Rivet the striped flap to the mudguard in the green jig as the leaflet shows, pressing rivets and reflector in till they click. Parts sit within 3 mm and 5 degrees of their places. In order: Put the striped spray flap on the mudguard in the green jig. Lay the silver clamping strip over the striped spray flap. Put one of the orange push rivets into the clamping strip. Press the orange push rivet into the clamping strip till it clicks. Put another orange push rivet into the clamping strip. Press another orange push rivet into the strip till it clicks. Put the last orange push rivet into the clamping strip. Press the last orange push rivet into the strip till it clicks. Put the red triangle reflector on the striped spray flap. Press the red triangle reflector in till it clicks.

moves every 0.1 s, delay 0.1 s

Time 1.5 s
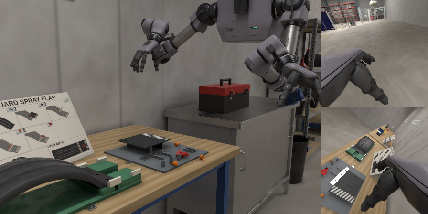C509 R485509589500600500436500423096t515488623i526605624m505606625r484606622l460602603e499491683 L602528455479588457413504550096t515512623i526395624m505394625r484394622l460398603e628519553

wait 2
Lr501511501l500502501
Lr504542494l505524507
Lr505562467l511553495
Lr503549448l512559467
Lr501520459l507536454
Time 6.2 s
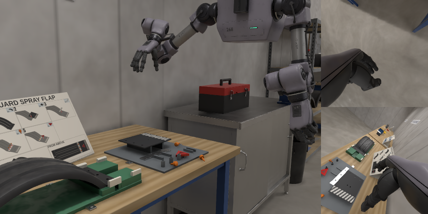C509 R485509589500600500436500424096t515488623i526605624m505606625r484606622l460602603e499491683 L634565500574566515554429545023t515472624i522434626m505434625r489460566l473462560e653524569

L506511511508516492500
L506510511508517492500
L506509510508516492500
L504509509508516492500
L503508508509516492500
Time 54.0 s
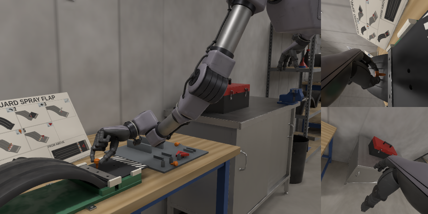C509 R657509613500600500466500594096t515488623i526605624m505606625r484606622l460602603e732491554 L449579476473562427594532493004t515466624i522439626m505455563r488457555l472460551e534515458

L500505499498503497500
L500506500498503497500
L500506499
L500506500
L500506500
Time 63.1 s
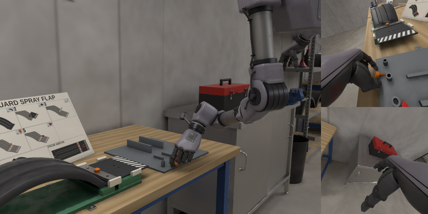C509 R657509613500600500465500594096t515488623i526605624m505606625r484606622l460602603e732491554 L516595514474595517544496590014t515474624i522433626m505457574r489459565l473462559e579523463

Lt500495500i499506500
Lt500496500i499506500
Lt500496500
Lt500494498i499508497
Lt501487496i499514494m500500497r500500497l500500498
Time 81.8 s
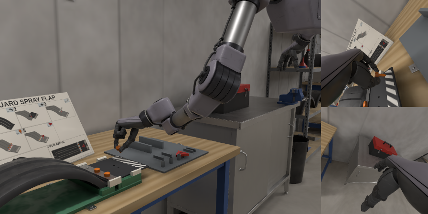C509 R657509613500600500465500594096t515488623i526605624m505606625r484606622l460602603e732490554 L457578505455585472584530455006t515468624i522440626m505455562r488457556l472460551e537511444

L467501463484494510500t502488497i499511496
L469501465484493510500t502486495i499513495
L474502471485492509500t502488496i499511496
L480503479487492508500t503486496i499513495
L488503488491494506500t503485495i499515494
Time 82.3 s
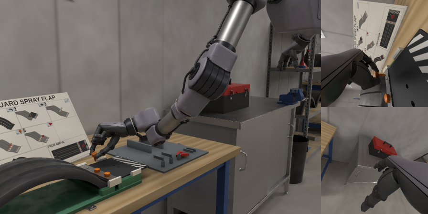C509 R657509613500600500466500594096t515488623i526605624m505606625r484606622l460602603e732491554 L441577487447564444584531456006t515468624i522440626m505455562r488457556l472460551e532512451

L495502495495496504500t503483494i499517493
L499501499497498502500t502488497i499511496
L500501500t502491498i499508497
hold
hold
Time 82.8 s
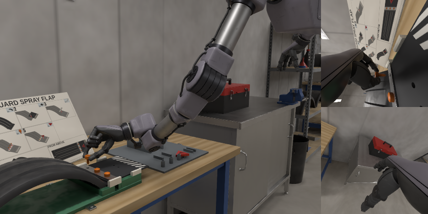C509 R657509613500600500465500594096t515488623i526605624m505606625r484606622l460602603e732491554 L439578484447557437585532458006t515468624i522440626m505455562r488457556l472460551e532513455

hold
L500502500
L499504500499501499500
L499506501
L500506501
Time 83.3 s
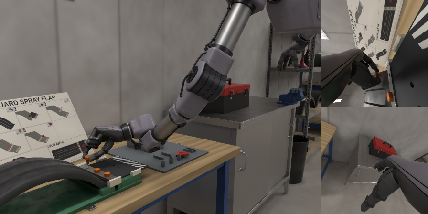C509 R657509613500600500466500594096t515488623i526605624m505606625r484606622l460602603e732491554 L439579484447557437585531457006t515468624i522440625m505455562r488457556l472460551e532513456

L500506501499500500500
L500506500
L499506500
L500506499
L500505500
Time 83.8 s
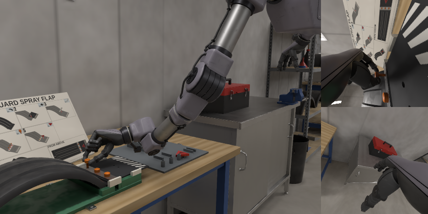C509 R657509613500600500466500594096t515488623i526605624m505606625r484606622l460602603e732491554 L438582484447557437585530457006t515468624i522440625m505455562r488457556l472460551e532514459

L501505500
L501505500
L501505500
L500504500
hold
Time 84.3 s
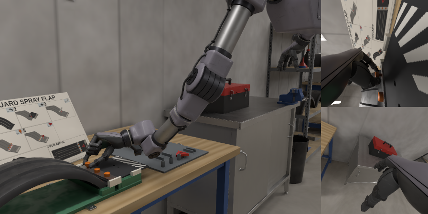C509 R657509613500600500466500594096t515488623i526605624m505606625r484606622l460602603e732491554 L439585484447557437585531457006t515468624i522440626m505455562r488457556l472460551e533515461

L500501500
hold
hold
Lt502492498i499508498
Lt501496499i500504499
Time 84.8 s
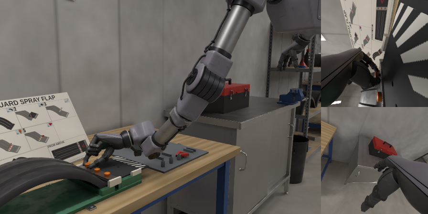C509 R657509613500600500465500594096t515488623i526605624m505606625r484606622l460602603e732491554 L439585484447557437585530457006t514468624i522440626m505455562r488457556l472460551e533515461

Lt500501500i500500499
Li500500499
Lt500501500i500499500
Lt501501500
Lt501503500i500499500
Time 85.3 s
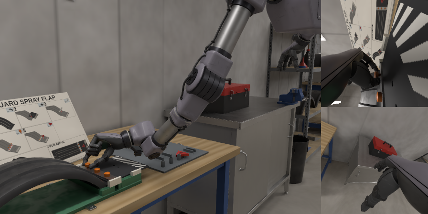C509 R657509613500600500466500594096t515488623i526605624m505606625r484606622l460602603e732491554 L439585484447557437585530457008t514469624i522437626m505455562r488457556l472460551e533515461

Lt501506500i501496500m500501502r500501502l500501501
Lt501507500m500502506r500501505l500501504
Lt501507501m500502507r500502506l500501504
Lt502506501m500501507r500501506l500501505
L500499500m500500506r500501505l500501504
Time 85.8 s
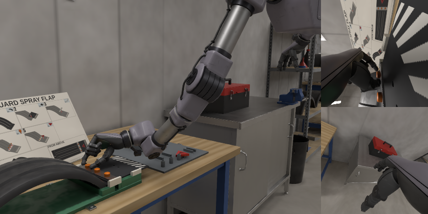C509 R657509613500600500466500594096t515488623i526605624m505606625r484606622l460602603e732491554 L439585485447557437585530457013t514473624i522433626m505457569r489459562l473461555e533515461

L500497499500501499500l500501503
L498493500502501497500t502503501l500501502
L494489502505500495500
L490490505508500493500t500498500
L488495506510500491500t499497500
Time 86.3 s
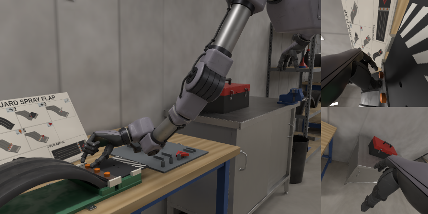C509 R657509613500600500465500594096t515488623i526605624m505606625r484606622l460602603e732491554 L437582485450562440586528457017t516477625i522433626m505457574r489460566l473463559e531512456

L491502504508500493500m500500501
L496506503t500498500
L500508502t501497499
L501508501501500500500t504496499
L500507499
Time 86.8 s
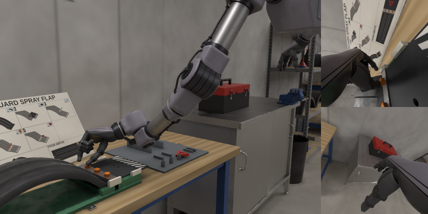C509 R657509613500600500465500594096t515488623i526605624m505606625r484606622l460602603e732491554 L434583487455571445588525460016t509476624i522433626m505457575r489460566l473463559e529512457

L499506497t509496500
L500506498t510496500
L503505499t512495500
L502505500t513494501
L500505502t514495501
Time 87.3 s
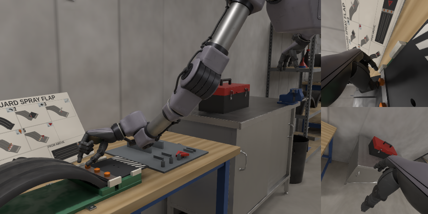C509 R657509613500600500465500594096t515488623i526605624m505606625r484606622l460602603e732491554 L435584487455571445588524460015t509475623i522433626m505457575r489460566l473463559e529512457

L499505502t515495501
L500505500t516494500
L500500499t517492499
L501492499t518492499
L501485501t516491499
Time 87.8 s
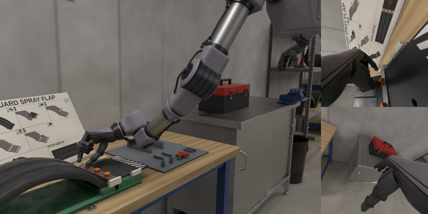C509 R657509613500600500465500594096t515488623i526605624m505606625r484606622l460602603e732491554 L434583486456571445588524460016t513476625i522433626m505457575r489460566l473463559e528511455

L500480504t512491498
L500484505t505493498
Lt492503500
Lt490506501
Lt491505501
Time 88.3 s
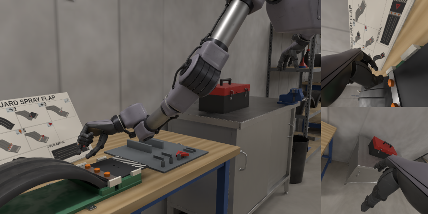C509 R658509613500600500466500594096t515488623i526605624m505606625r484606622l460602603e732491554 L435577487455571446588525460010t522470624i522433626m505457575r489460566l473463559e527509451

hold
Lt498503501i500497501m500500502
L500500500t499512502i501486502m500498515
Lt499525501i502474501m500486535
Lt500531499i503472499m500455545
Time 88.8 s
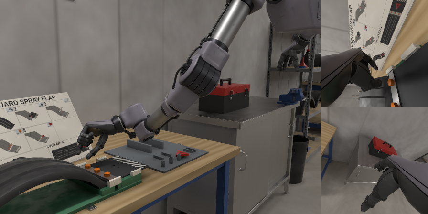C509 R657509613500600500466500594096t515488623i526605624m505606625r484606622l460602603e732491554 L434577487455571446588525460026t515481626i523423628m505457585r489460566l473463559e527509451

Lt500526497i502477497m500442532
Li501487497m500461514
Lm500478500
Lm500491499
Li500501500m500498499
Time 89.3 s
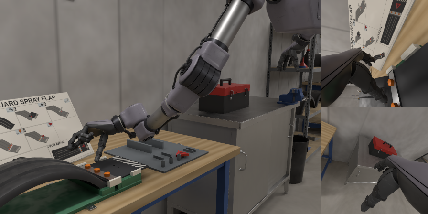C509 R657509613500600500465500594096t515488623i526605624m505606625r484606622l460602603e732491554 L434577487455571446588525460096t515511623i526395625m505397626r489460566l473463559e527509451

L507498504501502499500t500496501i500505501m500506500
L516497509503506499500t500493501i499508501m500510500
L529498516504510496500t500490501i499509500m500510500
L541500523504512491500t500490500i499509500m500510500
L547500528504513488500t500490500i499509500m500510500
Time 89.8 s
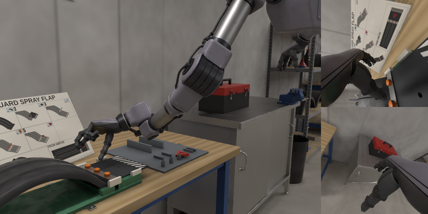C509 R657509613500600500465500594096t515488623i526605624m505606625r484606622l460602603e732491554 L443576492453575453585524452081t515502625i525406625m505406625r489460566l473463559e531508444

L549501529504513487500t500490500i500505500m500505500
L548502529504513486500t500495500i500504500m500504500
L548503529504512486500t500499500i500501500m500501500
L549503530504512486500t500494500i500504500m500505499r500500499l500500499
L549503529505512486500t500499500i500502500m500501500r500500501l500499500
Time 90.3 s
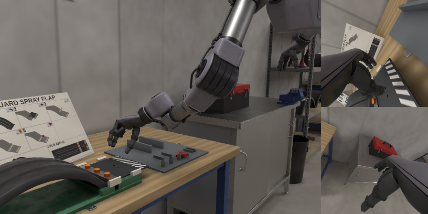C509 R657509613500600500466500594096t515488623i526605624m505606625r484606622l460602603e732491554 L468577508463587469576509435064t515493624i524413625m505414625r489460566l473463559e540509438

L548503529505512486500t500497500i500502500m500502500
L547504529505511486500t500501500m500499500r500500501l500500501
L549505531506512486500t500501500m500499500
L549505530507512486500
L548505529507512486500
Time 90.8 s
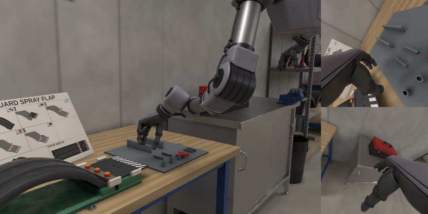C509 R657509613500600500466500594096t515488623i526605624m505606625r484606622l460602603e732491554 L493579524479596483562500421060t515490624i524415625m505416625r489460566l473462560e553515441

L548505529507512487500
L548506530507514488500
L546508529507515489500
L535507523506514492500
L522506514504511495500
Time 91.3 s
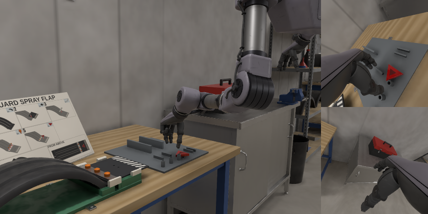C509 R658509613500600500466500594096t515488623i526605624m505606625r484606622l460602603e732491554 L517582539497600498541499409060t515491624i524415625m505415625r489460566l473462560e565519447

L510504506502507497500
hold
hold
hold
hold
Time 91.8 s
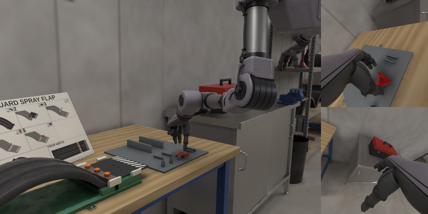C509 R657509613500600500466500594096t515488623i526605624m505606625r484606622l460602603e732491554 L521584541500600500534500406060t515491624i524415625m505415625r489460566l473462560e565519448

hold
hold
L500501499
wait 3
L500506501
L500514501
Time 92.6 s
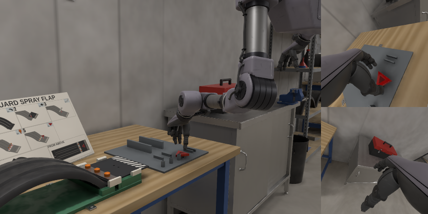C509 R657509613500600500465500594096t515488623i526605624m505606625r484606622l460602603e732491554 L521585541500600500534500406060t515491624i524415625m505415625r489460566l473462560e565519448

L500520502
L500522501
L500517501
L500509500
L500503500
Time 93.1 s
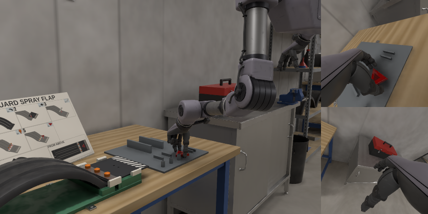C509 R657509613500600500466500594096t515488623i526605624m505606625r484606622l460602603e732491554 L521593542500600500534500406060t515491624i524415625m505415625r489460566l473462560e566521451

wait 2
Lt500499500i500501500m500502500
Lt500495500i500505500m500505500
hold
Lt500496500i500505500m500505500
Lt500496500i500505500m500505500
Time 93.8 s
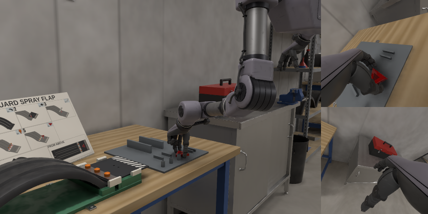C509 R657509613500600500465500594096t515488623i526605624m505606625r484606622l460602603e732491554 L521593542500600500534500406052t515487624i523420625m505420625r489460566l473462560e566521451

Lt500496500i500505500m500505500
Lt500496500i500505500m500505500
Lt500496500i499505500m500505500
Lt500496500i499505500m500505500
Lt500501500i499506500m500499500
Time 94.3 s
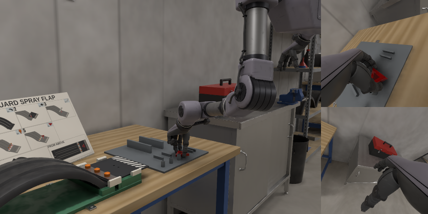C509 R657509613500600500466500594096t515488623i526605624m505606625r484606622l460602603e732491554 L521593542500600500534500406040t515483625i523427626m505427625r489460566l473462560e566521451

Li499506500m500499500
Li499507500
Li499507500
Li499508499
Li499509499
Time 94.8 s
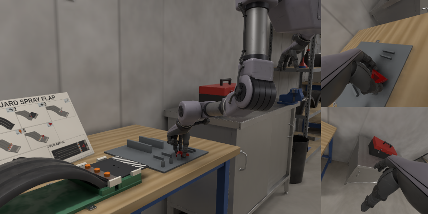C509 R657509613500600500466500594096t515488623i526605624m505606625r484606622l460602603e732491554 L521593542500600500534500406040t514486625i522434626m505426625r489460566l473462560e566521451

Li499509499
Li499509499
Li499510499
Li499510499
Lt501497500
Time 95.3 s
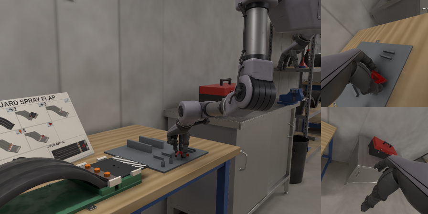C509 R657509613500600500466500594096t515488623i526605624m505606625r484606622l460602603e732491554 L521593542500600500533500406039t514487625i521441627m505426626r489460566l473462560e566521452

Lt502492499i500506497m500503499r500500499l500500499
Lt502487499i499507497m500506499r500500497l500500497
Lt502486498m500506498
L500498500t502489499m500505499r500500497l500500497
L500493500t502491499i499507498m500504499r500500497
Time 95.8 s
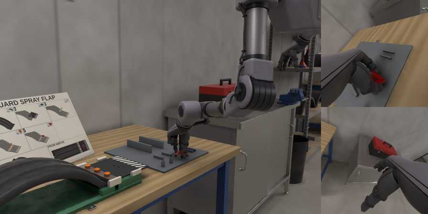C509 R657509613500600500465500594096t515488623i526605624m505606625r484606622l460602603e732491554 L521593542500600500534500406037t514485624i521441627m505426625r489460563l473462557e566521451

L500485500r500500497l500500498
L500479500r500500497l500500498
L500479500r500499498l500499498
L500482500
L500491500
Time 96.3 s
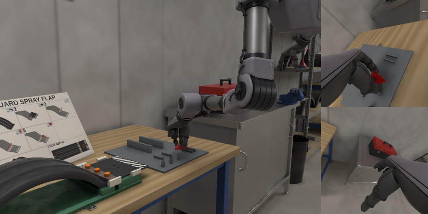C509 R657509613500600500465500594096t515488623i526605624m505606625r484606622l460602603e732491554 L521584542500600500534500406037t514486624i521441627m505426625r488459559l473462554e565520448

L500497500t502490499r500499499l500499499
hold
hold
L500493494501498499500
L499487488502497497500
L498491485502496496500
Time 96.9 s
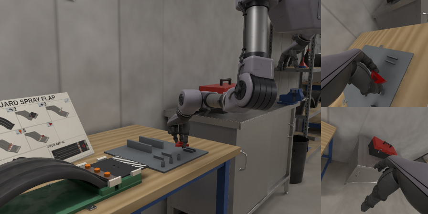C509 R658509613500600500465500594096t515488623i526605624m505606625r484606622l460602603e732491554 L522581540502600502536501407037t514486624i521441627m505426625r488458558l472461553e564518445

L498498487501495495500
L500502493
L500501497
hold
hold
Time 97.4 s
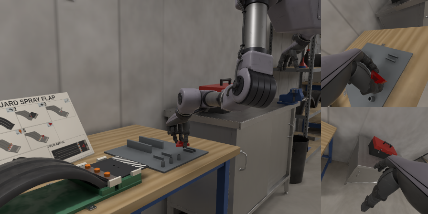C509 R657509613500600500466500594096t515488623i526605624m505606625r484606622l460602603e732491554 L521581536506600503540500408037t514486624i521441627m505426625r488458558l472461553e562516441

hold
B499506500
B496516500
B492529500
B489541500
B487551500
